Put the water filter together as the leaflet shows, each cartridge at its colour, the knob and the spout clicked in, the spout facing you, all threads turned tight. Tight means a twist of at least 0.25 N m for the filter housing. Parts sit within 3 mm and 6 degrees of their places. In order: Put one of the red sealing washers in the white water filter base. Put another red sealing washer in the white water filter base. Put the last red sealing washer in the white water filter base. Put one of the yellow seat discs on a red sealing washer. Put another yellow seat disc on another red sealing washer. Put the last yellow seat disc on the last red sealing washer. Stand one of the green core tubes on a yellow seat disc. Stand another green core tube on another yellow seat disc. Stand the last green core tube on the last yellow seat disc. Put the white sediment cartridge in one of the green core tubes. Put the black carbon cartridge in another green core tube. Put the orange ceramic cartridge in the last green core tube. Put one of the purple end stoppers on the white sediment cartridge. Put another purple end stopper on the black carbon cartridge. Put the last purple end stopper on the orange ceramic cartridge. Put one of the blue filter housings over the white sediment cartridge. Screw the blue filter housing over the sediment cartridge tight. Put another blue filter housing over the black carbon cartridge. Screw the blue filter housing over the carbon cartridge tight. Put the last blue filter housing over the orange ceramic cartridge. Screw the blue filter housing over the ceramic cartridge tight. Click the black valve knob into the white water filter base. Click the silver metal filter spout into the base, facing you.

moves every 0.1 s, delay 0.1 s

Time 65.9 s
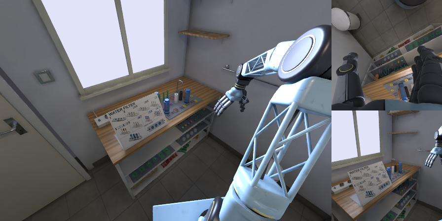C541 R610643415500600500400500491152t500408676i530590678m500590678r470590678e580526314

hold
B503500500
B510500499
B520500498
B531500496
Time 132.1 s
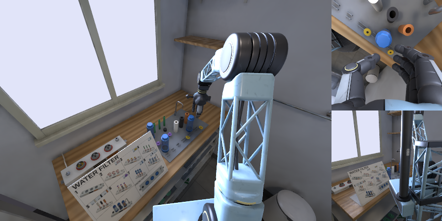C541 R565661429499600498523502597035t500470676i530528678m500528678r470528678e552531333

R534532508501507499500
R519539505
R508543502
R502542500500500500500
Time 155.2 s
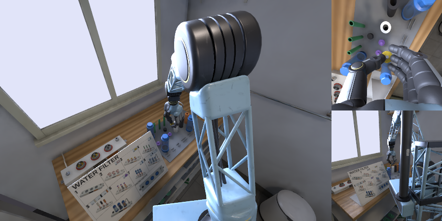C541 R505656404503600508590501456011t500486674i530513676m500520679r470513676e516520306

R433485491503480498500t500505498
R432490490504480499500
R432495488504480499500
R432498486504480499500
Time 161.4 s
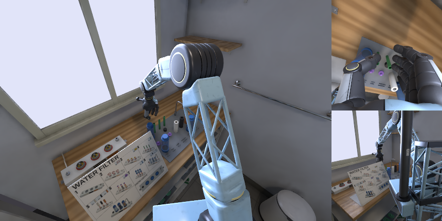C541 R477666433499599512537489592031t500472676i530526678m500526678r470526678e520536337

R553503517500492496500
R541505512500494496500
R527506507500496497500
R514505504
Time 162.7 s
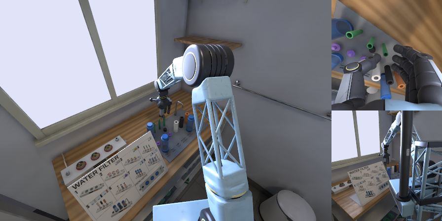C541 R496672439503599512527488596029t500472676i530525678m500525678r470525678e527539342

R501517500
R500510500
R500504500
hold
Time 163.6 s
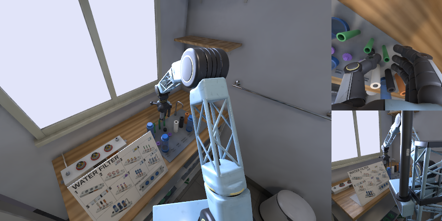C541 R496678439503599512527488596027t500474676i530524678m500524678r470524678e526541344

Rt500505500i500496500m500496500r500496500
Rt500505500i500496500m500496500r500496500
Rt500505500i500496500m500496500r500496500
Rr500496500
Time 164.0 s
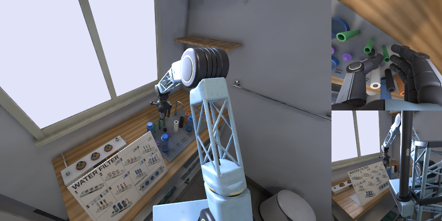C541 R496678439503599512527488596016t500480676i530518678m500519678r470519678e526541344

Rt500502499i500501500m500500499r500500499
Rt500502499i500501500r500501500
R500498500t500504499i500499500m500498500r500499500
R500494500i500498500m500496500
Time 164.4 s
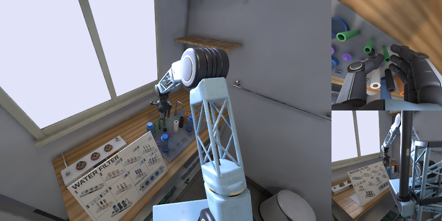C541 R496678439503599512527488596015t500481676i530518678m500519678r470518678e526541344

R500485500
R500477499
R500476500
R500480500
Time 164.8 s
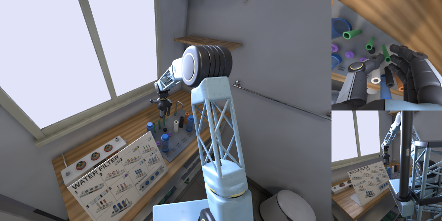C541 R496672438503599512527487596014t500482676i530516678m500519679r470516678e526539342

R500489500
hold
hold
hold
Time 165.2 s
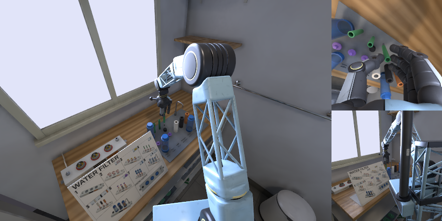C541 R496668438503599512527488596014t500482676i530516678m500519679r470516678e527537339

R501500500
hold
hold
hold
R494499500
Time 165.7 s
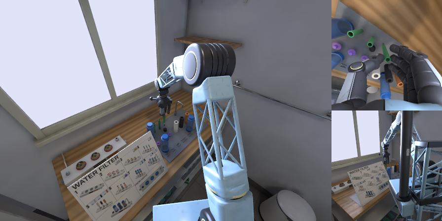C541 R496668439503599512527488596014t500482676i530516678m500519679r470516678e527537339

R485496500e497502501
R470492500500499500500
R458489499500498500500
R445486498500497500500
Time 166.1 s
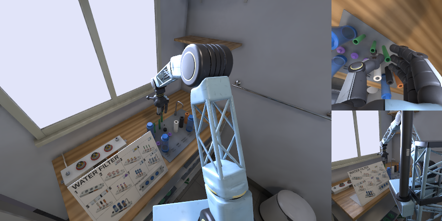C541 R488665439503599512526488596014t500482676i530516678m500519679r470516678e525537340

R437486496501497500500
R434486494501497500500
R433488491501496500500
R434490488500496500500
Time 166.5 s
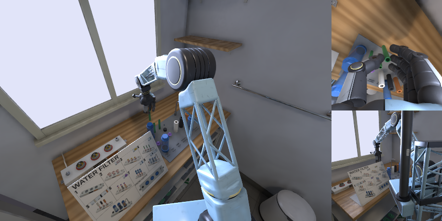C541 R463660437503599513522487597014t500482676i530516678m500519679r470516678e515540339

R435493484500496500500
R436495480501496500500
R437497476501496501500m500495498
R439498472501496501500e474508494
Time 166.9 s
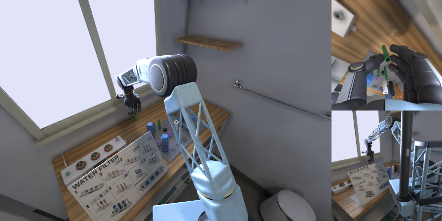C541 R433657430502599513516486598014t500482676i530516678m500519679r470516678e499545338

R441499469500496500500
R443500465500496500500
R445500461501496501500
R449499457501496501500
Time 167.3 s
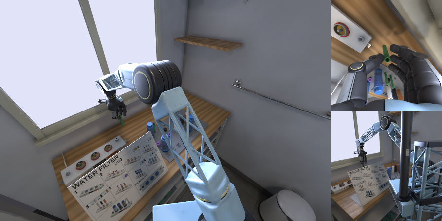C541 R410657416501599514510486598013t500482676i530516678m500518678r470516678e488548334

R452499453501496501500
R454500450500496500500
R457500447500497500500
R461500445500497500500
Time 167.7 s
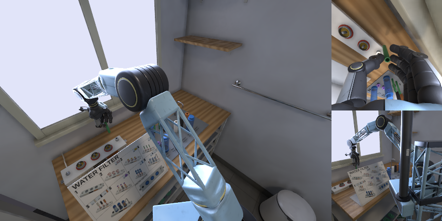C541 R392657399501599515506485599013t500482676i530516678m500518678r470516678e481548328

R465500443500496501500
R468499441500496501500
R471499440500496500500e488494477
R474500439500497500500e489495477
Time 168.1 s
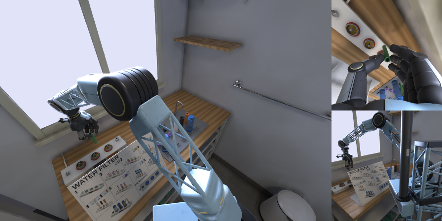C541 R378657376499599515501485599013t500482676i530516678m500518678r470516678e474546318

R477502440500497500500e490495477
R482503447500497500500e491497479
R486504457e492498483
R492506472500499500500e494500489
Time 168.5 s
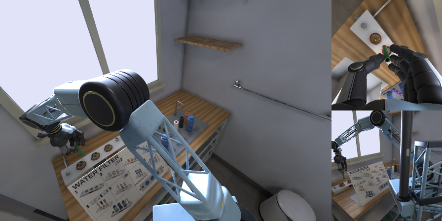C540 R368658353499599516496484599013t500482676i530516678m500518678r470516678e470544309

R495504484
R498502494
hold
hold
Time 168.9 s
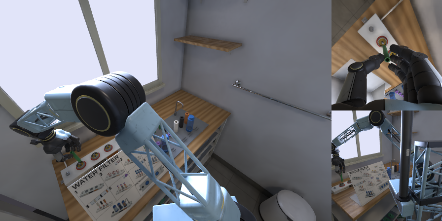C541 R366659347499599516496484599013t500482676i530516678m500518678r470516678e468544305

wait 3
R500499500
hold
hold
R500500500
hold
R499500500
R495503499499500500500
R491506498497500499500
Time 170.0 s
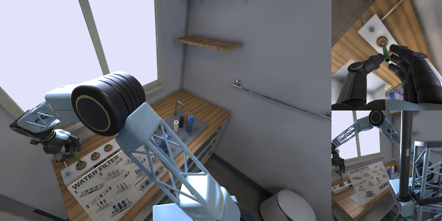C541 R366659347499599516496484599013t500482676i530516678m500518678r470516678e468544305

R492508499
R496507500
R500505500
R502506500
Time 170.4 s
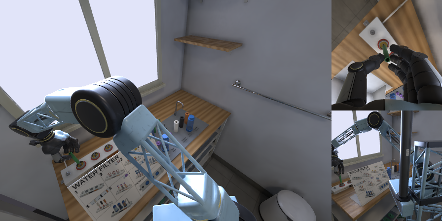C541 R363662347500599513496487599013t500482676i530516678m500518678r470516678e465548307

R503507501
R503505501
R502504500
R501504500
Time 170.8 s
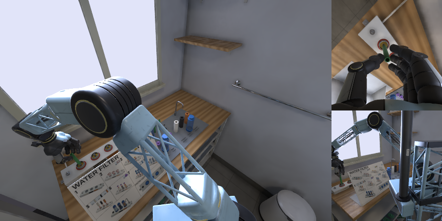C541 R364664347500599513496487599013t500482676i530516678m500518678r470516678e464548307

R500503500
hold
hold
R500504500
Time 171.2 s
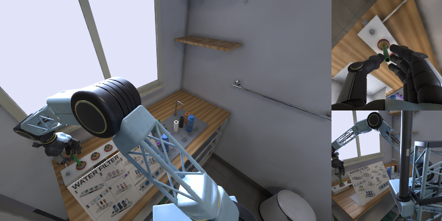C541 R364666347500599513496487599013t500482676i530516678m500518678r470516678e464549307

R500508500
R500511500
R499509499
R500505499
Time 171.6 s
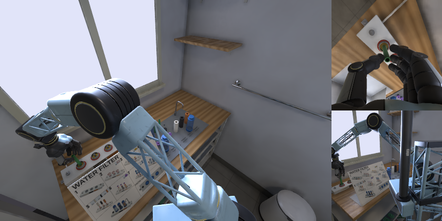C541 R364669347500599513496487599013t500482676i530516678m500518678r470516678e463550308

hold
hold
hold
R500500500t500501500m500498500
Rt500499500m500499500
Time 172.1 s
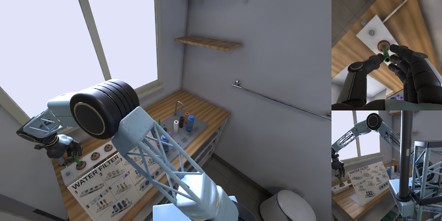C541 R364670347500599513496487599013t500482676i530516678m500518678r470516678e463550308

Ri500501500m500501500r500501500
Rt500499500
Rt500499500i500502500m500501500r500502500
Rt500498500i500502500m500502500r500502500
Rt500495500i500505500m500505500r500505500
Rt500493499i500507500m500507499r500507500
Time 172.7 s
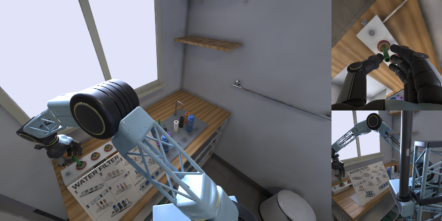C541 R364670347500599513496487599018t500479676i530518678m500520679r470518678e463550308

Rm500504499
Rm500502500
Rt500498500i500502500
hold
R502497500
R504493502
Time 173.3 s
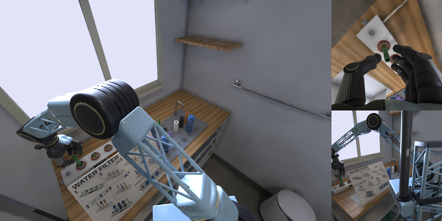C541 R364670347500599513496487599029t500473676i530524678m500525678r470525678e463550308

R512487505
R523481509
R537476514499499500500
R548473520
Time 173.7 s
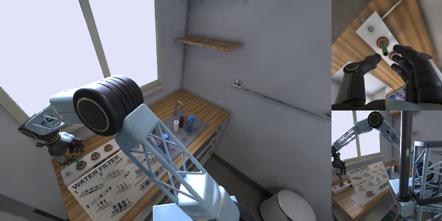C541 R370664349499599513496487599029t500473676i530525678m500525678r470525678e471543308

R556475525
R559478527
R560482529
R561486531
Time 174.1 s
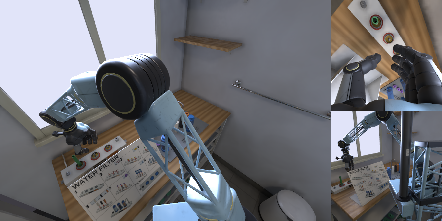C541 R389656357499599513495487599029t500473676i530525678m500525678r470525678e484534308

R561491532
R560494534
R559497536e533488506
R558498538500499500500
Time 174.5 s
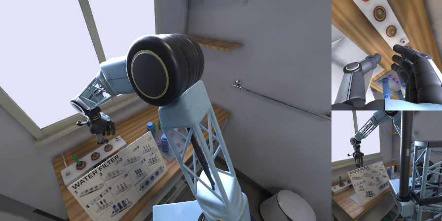C541 R414651370499599513495487599029t500473676i530525678m500525678r470525678e499526307

R558499539
R556500540
R555501541
R554502543
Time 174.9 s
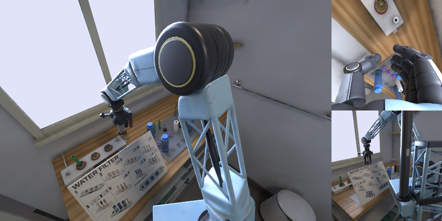C541 R441651387498599512494487599029t500473676i530525678m500525678r470525678e514522311

R553504544
R551506546
R550509547
R549511548
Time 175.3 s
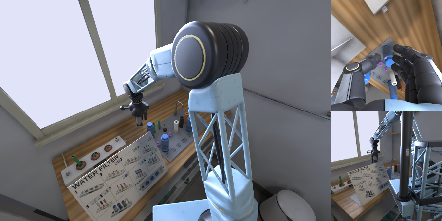C541 R462653405499599512494488599029t500473676i530525678m500525678r470525678e521524318

R546515546
R542519543500499500500
R534523536
R525524527
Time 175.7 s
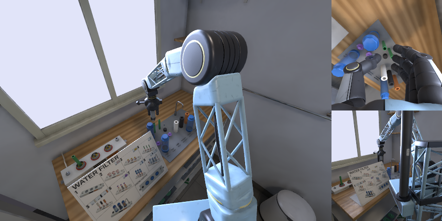C541 R481660423499599512493488599029t500473676i530525678m500525678r470525678e526530330

R515522517
R507517508
R502511502
hold
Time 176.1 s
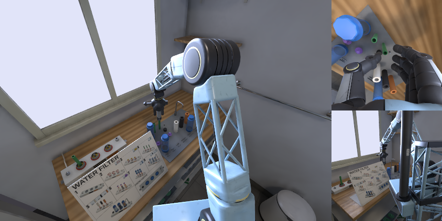C541 R486668429499599512493488599029t500473676i530525678m500525678r470525678e526534335

hold
hold
hold
R500505499
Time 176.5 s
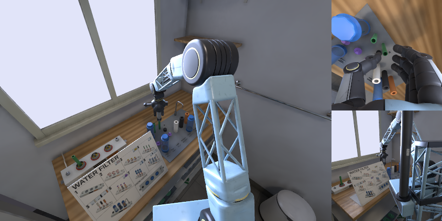C541 R486669429499599512493488599029t500473676i530525678m500525678r470525678e526534335

R500512499
R500519499
R500522500
R500518499
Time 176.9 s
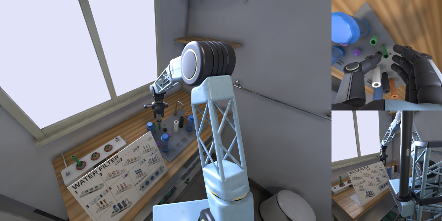C541 R486674429499599512493488599029t500473676i530525678m500525678r470525678e525535337

R500510500
R500503500
hold
hold
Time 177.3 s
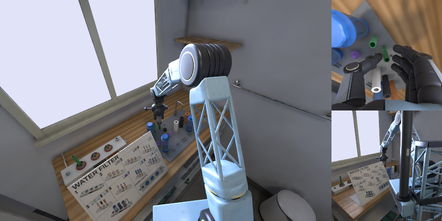C541 R486678429499599512493488599029t500473676i530525678m500525678r470525678e525537339

hold
Rt500502500i500499500m500498500r500499500
Rt500505500i500496500m500495500r500496500
Rm500495500r500492500
Rt500505500i500496500m500495500r500496500
Rt500505500i500496500m500495500r500496500
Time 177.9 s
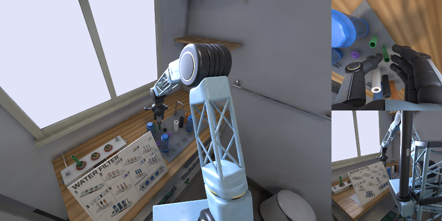C541 R486678429499599512493488599021t500477676i530522678m500521678r470520678e525537339

Rt500505500i500496500m500495500r500496500
Ri500496500
Rt500502499i500499500m500499499r500499500
Rm500498499r500501500
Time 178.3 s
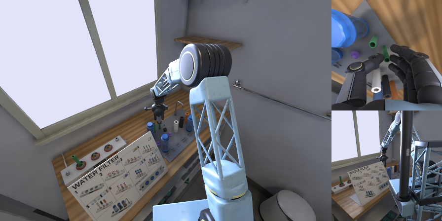C541 R486678429499599512493488599014t500480676i530517678m500518679r470516678e525537339

R500498500t500503499i500499500m500496499r500499500
R500494500r500499500
R500485500
R500477500
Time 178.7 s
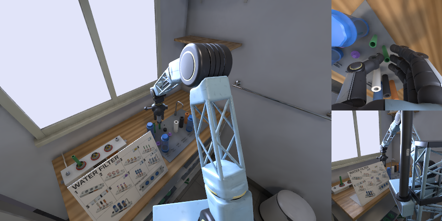C541 R486676429499599512493488599013t500481676i530516678m500518679r470516678e525536338

R500476500
R500481499
R500489500
hold
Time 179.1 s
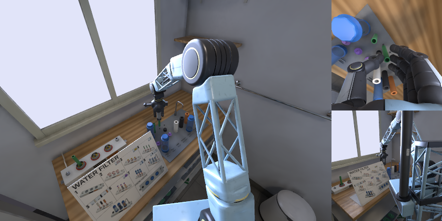C541 R486668429499599512493488599013t500481676i530516678m500518679r470516678e526533335

hold
hold
hold
R494498499
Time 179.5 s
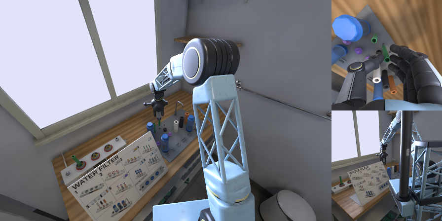C541 R486667429499599512493488599013t500481676i530516678m500518679r470516678e526533334

R485495499500499500500
R470491498500498499500e491502500
R459488497501498499500
R447487494500497500500
